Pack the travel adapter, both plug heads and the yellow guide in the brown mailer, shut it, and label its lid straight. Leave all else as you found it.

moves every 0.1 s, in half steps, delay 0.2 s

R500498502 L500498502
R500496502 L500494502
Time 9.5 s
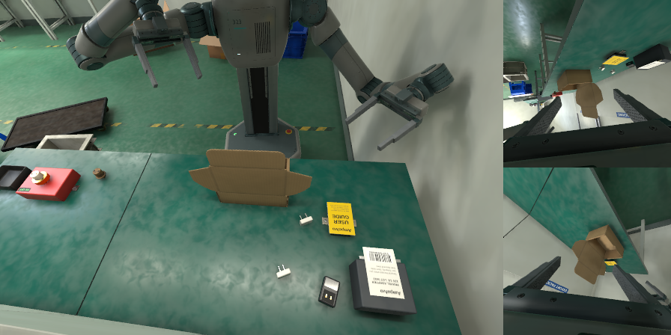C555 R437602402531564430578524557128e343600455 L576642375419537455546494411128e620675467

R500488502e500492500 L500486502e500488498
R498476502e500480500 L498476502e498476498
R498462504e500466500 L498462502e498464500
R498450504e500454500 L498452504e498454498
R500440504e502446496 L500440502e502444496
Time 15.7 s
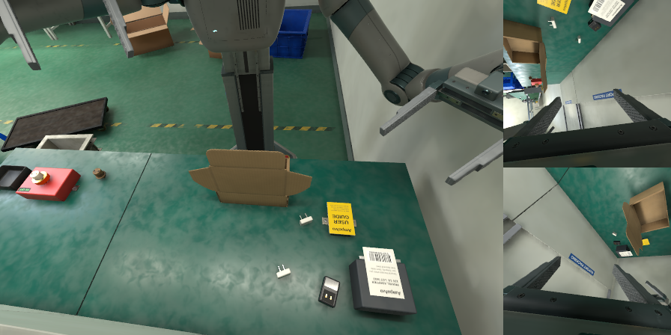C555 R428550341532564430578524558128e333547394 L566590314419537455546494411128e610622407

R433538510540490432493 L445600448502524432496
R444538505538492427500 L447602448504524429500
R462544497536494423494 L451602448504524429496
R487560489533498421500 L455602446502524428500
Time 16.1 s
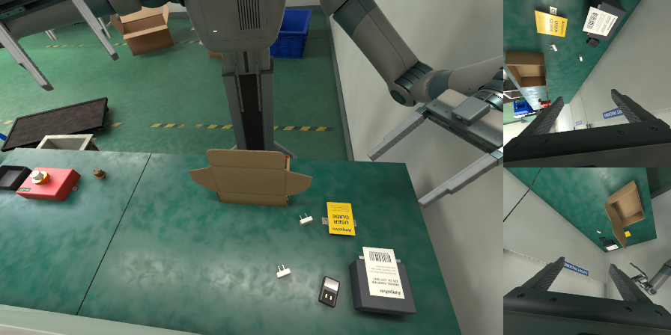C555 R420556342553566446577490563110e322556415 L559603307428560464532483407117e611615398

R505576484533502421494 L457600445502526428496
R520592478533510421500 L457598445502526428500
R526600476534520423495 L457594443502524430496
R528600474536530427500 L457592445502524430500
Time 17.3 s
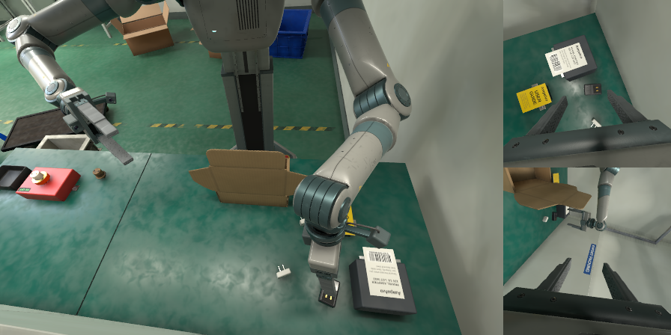C555 R421595329572507432510401500077e319579441 L536653278527595482465493406098e567599358

R517528493573538482494 L493514491499506488497
R523528506573532488500 L498502498500502498497
R526532518578526493494
R530542528580518497500
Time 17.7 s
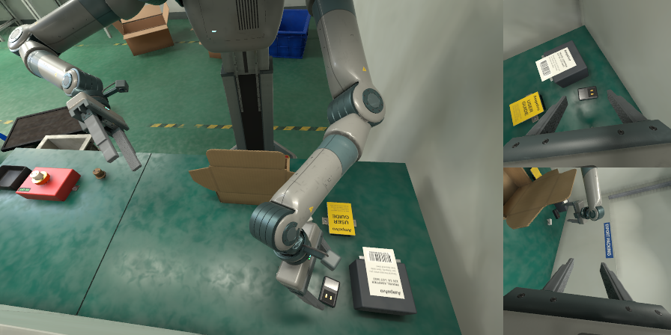C555 R423601324555527421488409461065e321581433 L533659273544587480458501409095e554598355

R535550535580512501494
R544562542581504503500
R554568548581498505496
R563570553577492506500
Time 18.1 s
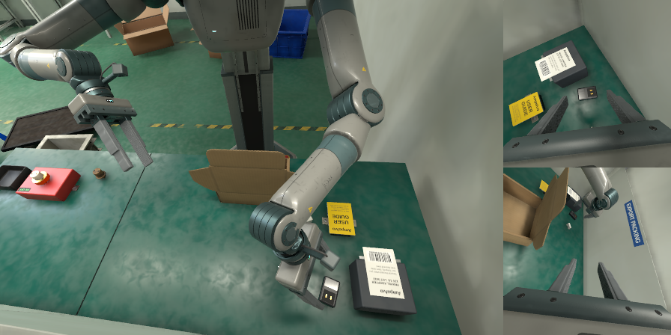C555 R427608328546559434478435427053e325581417 L532659273544588480457500409095e554598355

R569566556573486504497
R567556557564484503500
R559542551552484504500 L502498504
R541524537534488503500
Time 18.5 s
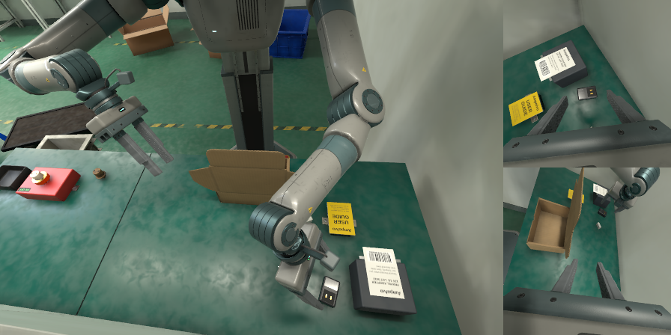C555 R437620335546583468482474405046e335584399 L532659272544588480457500409095e554598355

R522510522518494502500
R509502509
R502500504502500500500
R502498502
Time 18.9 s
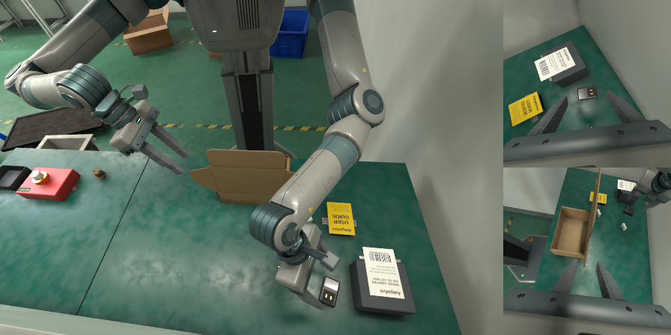C555 R444626342546588493489498401046e343587390 L533660273544588480457500409095e554598355

hold
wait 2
R504496504 L502496504
hold
L504496506
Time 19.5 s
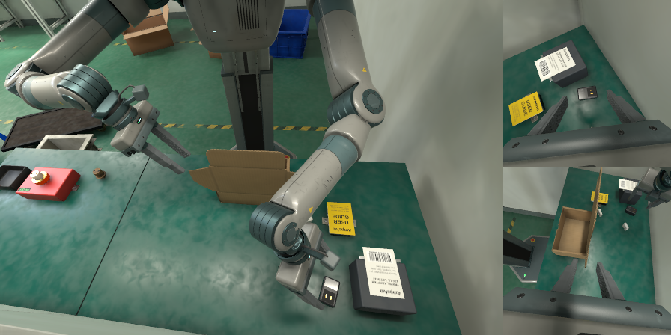C555 R445626342546588494489499401046e343587389 L533659273544588480458500409095e554598355

hold
hold
L502498502
hold
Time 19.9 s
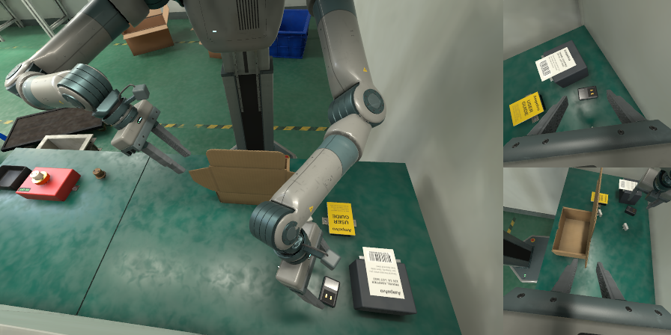C555 R445626342546588494489499401046e343587389 L533659273544588480458500409095e554598355

L504508502
L510532499498498500500
L516556497
L520570494
L520570494500498500500
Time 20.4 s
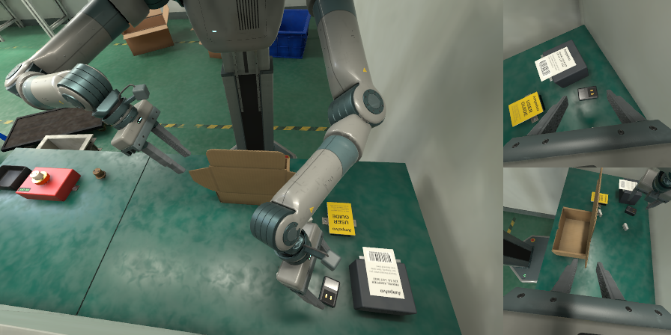C555 R445626342546588494489499401046e343587389 L533661273544588480458500409095e554599356

L520562496
L520552496
L520546496
L518538496
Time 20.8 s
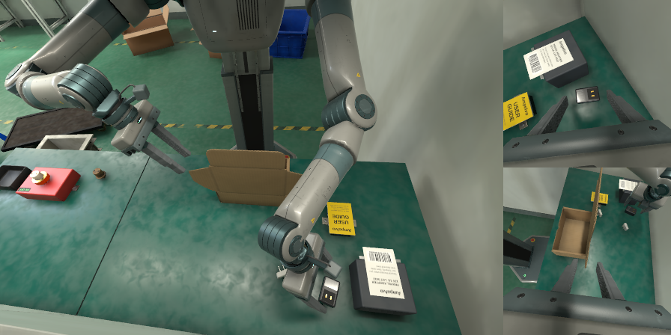C555 R445626342546588494489499401046e343587389 L536673271544588480459500409095e551603357

L512524497
hold
L502500502
L502496504500500500460
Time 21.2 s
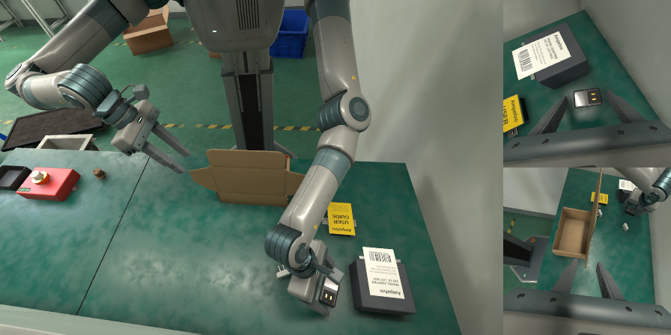C555 R445626342546588494489499401046e343587389 L539680270544588480459500409095e549604358

L502496504500500500460
L502496504500500500460
L502498502500500500490
L502498502500500500490
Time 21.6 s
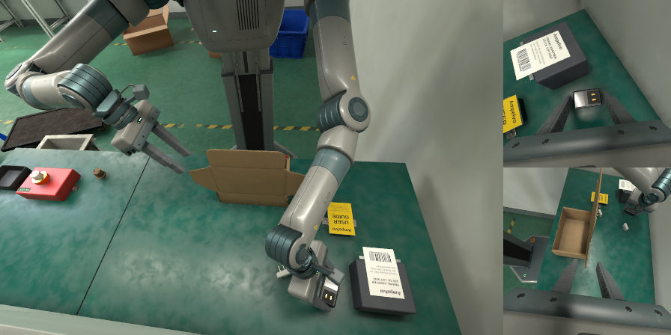C555 R445626342546588494489499401046e343587389 L539680270544588480459500409065e549604358

L502498502500500500490
hold
hold
hold
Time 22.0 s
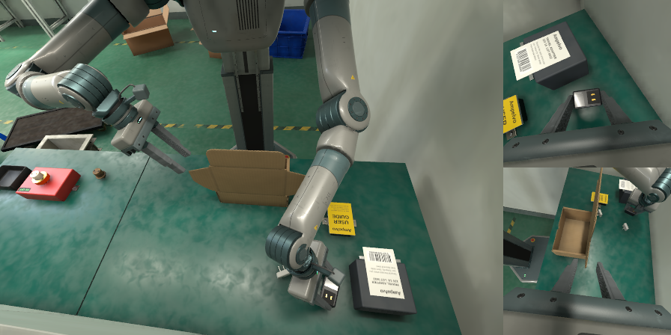C555 R445626342546588494489499401046e343587389 L539680270544588480459500409065e548604358

hold
L502462506500504500500
L505426508500508502500e548480494
L513388515502522504500e590472498
L520372524504536506500e615466504
L525362540507550507500e634466515
L529356556507556509500e638460522
